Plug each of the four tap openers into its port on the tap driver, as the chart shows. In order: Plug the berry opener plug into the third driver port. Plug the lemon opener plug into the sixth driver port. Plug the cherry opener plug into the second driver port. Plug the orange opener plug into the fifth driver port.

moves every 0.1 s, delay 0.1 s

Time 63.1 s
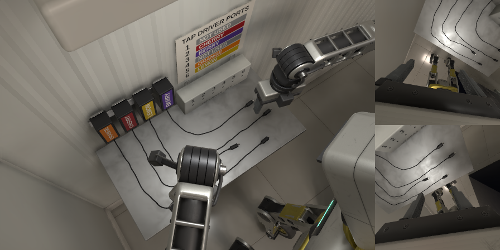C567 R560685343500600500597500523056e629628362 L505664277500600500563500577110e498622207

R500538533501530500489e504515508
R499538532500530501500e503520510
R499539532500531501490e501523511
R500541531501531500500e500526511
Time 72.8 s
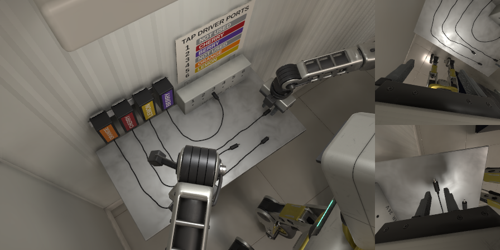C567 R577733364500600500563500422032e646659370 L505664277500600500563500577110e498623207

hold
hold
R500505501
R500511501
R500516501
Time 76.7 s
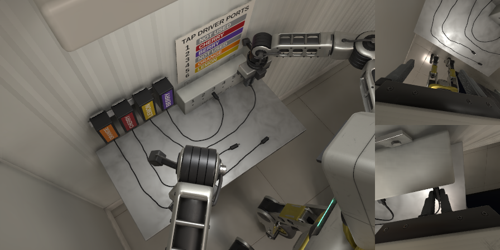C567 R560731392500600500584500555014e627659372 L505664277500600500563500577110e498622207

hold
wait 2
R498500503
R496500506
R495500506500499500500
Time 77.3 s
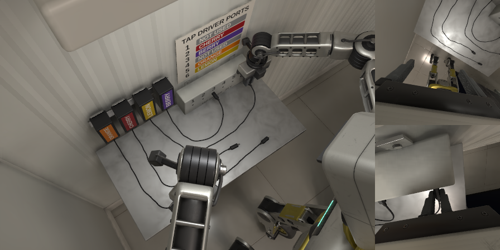C567 R559731393500600500584500555014e626659372 L505664277500600500563500577110e498622207

R495500506
R495500506
R495500508
R494500509
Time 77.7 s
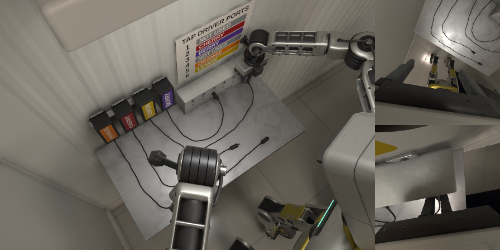C567 R558731395501600499583500555014e624659372 L505664277500600500563500577110e498622207

R493500510
R493501510
hold
R498500504
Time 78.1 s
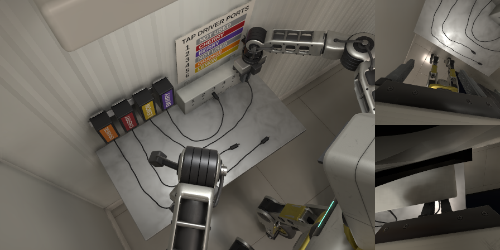C567 R557731396502600498583500555014e621660372 L506664277500600500563500577110e498622207

R499500501
R500500499
R501500498
hold
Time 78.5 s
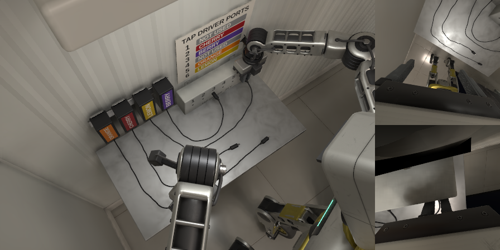C567 R557731396500600500583500555014e622660372 L505664278500600500563500577110e498622207

hold
R501500498500500500518
hold
hold
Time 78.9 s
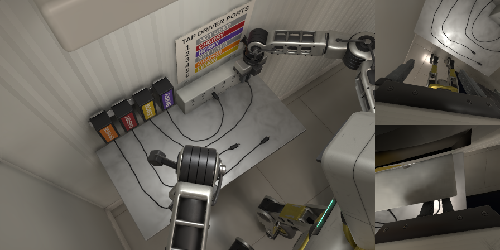C567 R557731396500600500583500555031e623659372 L505664278500600500563500577110e498622207

hold
hold
hold
R501491498
R501484494500502500500e504490499
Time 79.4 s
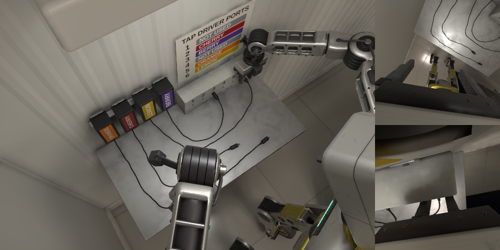C567 R557731396500600500583500555032e623659372 L505664277500600500563500577110e498622207

R498481481500511500500e505486498
R496484468500521500500
R492490458500528500500
R490496454499531500500
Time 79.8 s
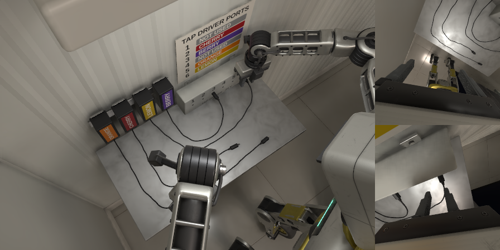C567 R556724386500600500593500537032e625655372 L505664277500600500563500577110e498622207

R490500453499533500500
R490502455500533500500
R490505456500533500500
R491507457499534500500e483494497
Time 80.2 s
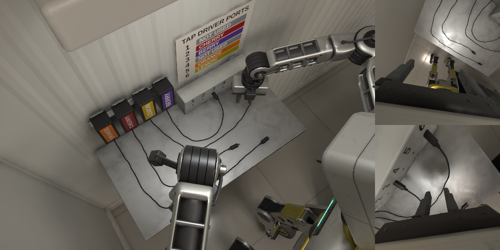C567 R551724366500600501599500490032e622652371 L505664277500600500563500577110e498622207

R491509458499534500500e480493496
R491510459500533500500e478494495
R491511460500533500500e476497494
R491511461500533500500e475498493
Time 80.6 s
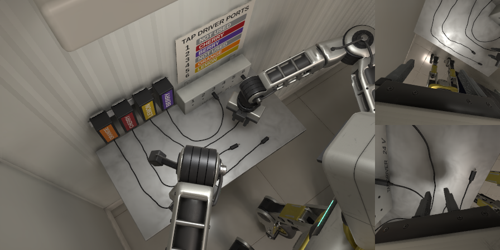C567 R547728348500600500583500444032e613650369 L505665277500600500563500577110e498622207

R492511463500531500500e474499492
R493510467499528500500e477499492
R495507476499521500500
R497504485500513501500
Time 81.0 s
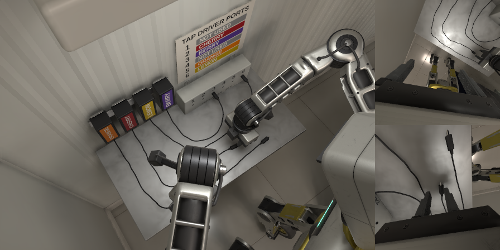C567 R544732333501600500551500414032e602649366 L505664277500600500563500577110e498622207

R498502493500507501500
hold
hold
R500500500
hold
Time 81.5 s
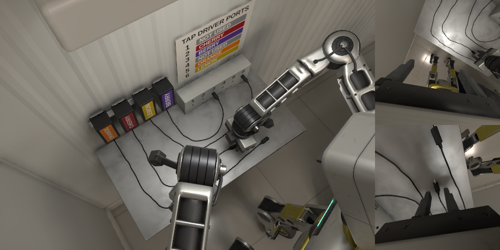C567 R543733330500600500543500410032e599649365 L505664277500600500563500577110e498622207

hold
R500506500
R499512501500499500500
R499516501
R500517501500499500500
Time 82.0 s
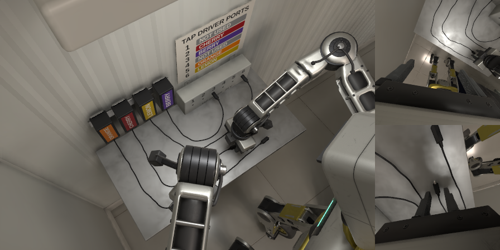C567 R543736331500600500544500410032e599650365 L505664277500600500563500577110e498622207

R500514500
R500510500
hold
R500502500
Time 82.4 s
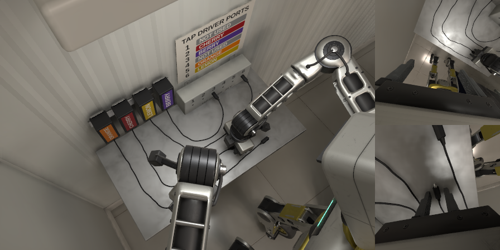C567 R543742331500600500545500411032e597654365 L505664277500600500563500577110e498622207

hold
R500500500500500500468
hold
hold
hold
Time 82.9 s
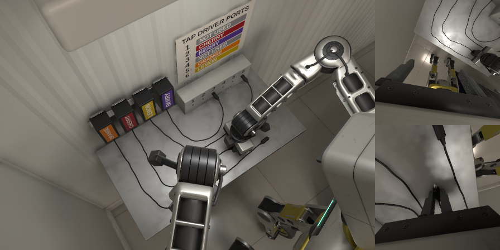C567 R543742331500600500545500411014e597654365 L505664277500600500563500577110e498622207

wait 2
R500492500500499500500
R499483501500497500500
R496477506500488500500
R494476511500478499500
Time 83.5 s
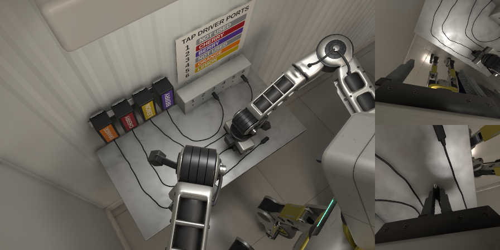C567 R543739331500600500547500411014e598652365 L505664277500600500563500577110e498622207

R492480514500471499500
R491486515500468500500
R491489516500468500500e503498501
R491491517500468500500e501498500
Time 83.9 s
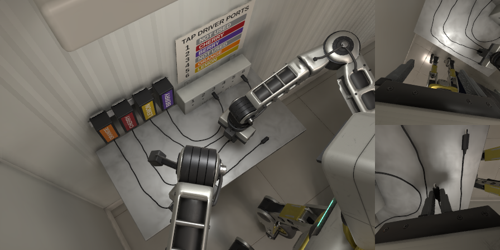C567 R540730336500600500577500436014e601650366 L505664277500600500563500577110e498622207

R490493517500467500500
R489495517500467500500
R489497518500467501500
R489498519500467501500
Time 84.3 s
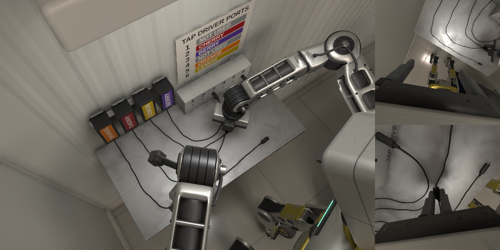C567 R535727344500600500598499479014e601651366 L505664277500600500563500577110e498622207

R489500520500468500500
R488501521501468500500
R485504524501469500500
R483507527500473500500
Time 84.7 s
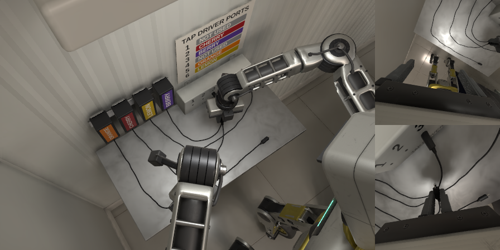C567 R531727352500600500596500527014e599654366 L505664277500600500563500577110e498622207

R483510526500481500500
R484510524500490501500
R488507518501495501500
R492505512501498500500
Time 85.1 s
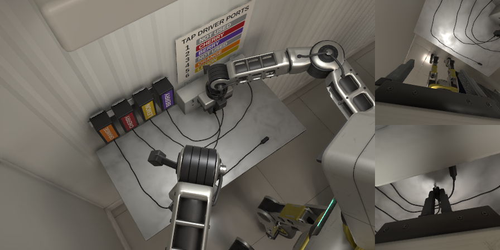C567 R524730363500600499585500553014e594659365 L505664277500600500563500577110e498622207

R495502505
R498501502
hold
hold
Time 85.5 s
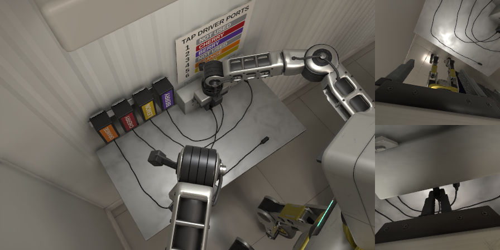C567 R521731367500600500584500555014e592661363 L505664277500600500563500577110e498622207

hold
R498500503
R497499505
R496500506500499500500
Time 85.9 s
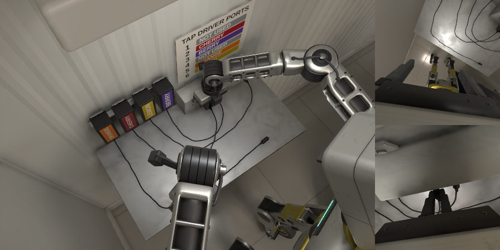C567 R521731367500600500584500554014e591661363 L505664277500600500563500577110e498622207

R496500506
R496500506
R495500508
R494500510
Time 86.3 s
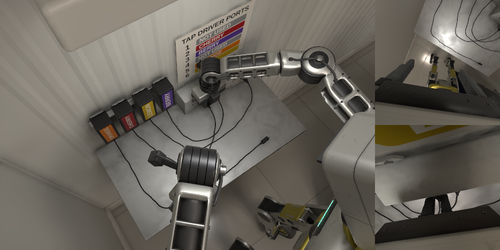C567 R519731369501600500583500555014e590662362 L505664277500600500563500577110e498622207

R493500511
R494500511
R496500507
R498500504
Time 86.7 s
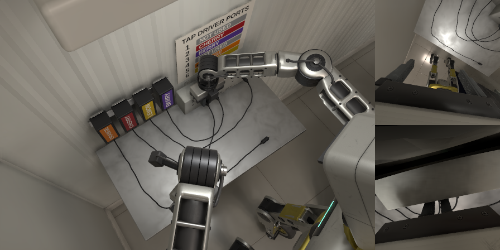C567 R518731371502600499583499555014e587663361 L506664277500600500563500577110e498622207

R500500502
R501500500e503495502
R501500499e502496501
Re500497500
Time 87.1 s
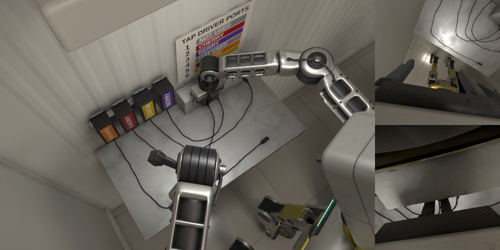C567 R518731371500600500583500555014e588662362 L505664278500600500563500577110e498622207

hold
hold
hold
R501499499499500500519
hold
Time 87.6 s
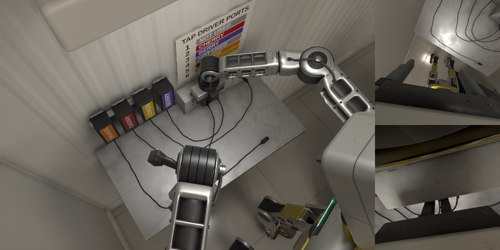C567 R518732371500600500583500555014e589661362 L505664278500600500563500577110e498622207

R501500499
hold
R500500500
hold
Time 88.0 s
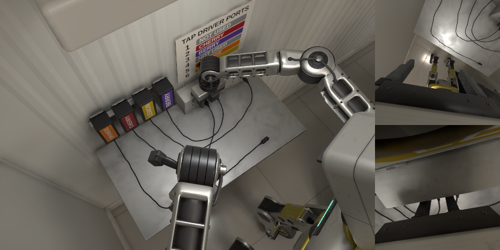C567 R519731370500600500583500555033e589661362 L505664277500600500563500577110e498622207

hold
R501493499
R503486496500502500500
R513482490500508500500
R524483484500516500500
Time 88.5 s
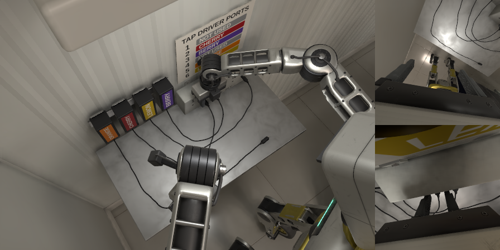C567 R520728369500600500585500553033e590660362 L505664277500600500563500577110e498622207

R533488479500523500500
R538495476500528500500
R540500475500530499500
R540502476500531499500
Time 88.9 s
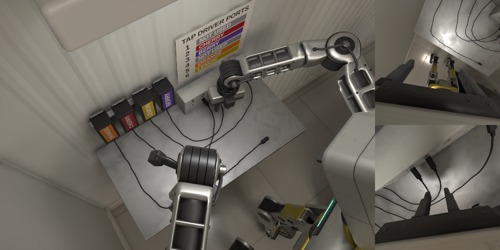C567 R534723360499600500598500520033e603653367 L505664277500600500563500577110e498622207

R538505477499531500500e529493506
R537508477499531500500
R536509478499530499500
R535510479500530499500
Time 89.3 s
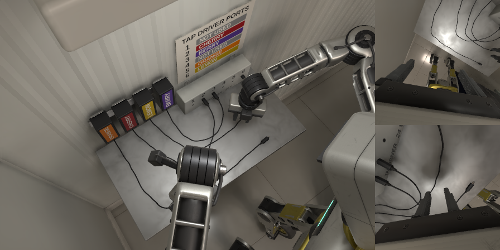C567 R550726350499600500597501475033e615650370 L505664277500600500563500577110e498622207

R534512479500531500500
R533512479500530500500
R530511481499527499500e516502501
R525509484499523499500
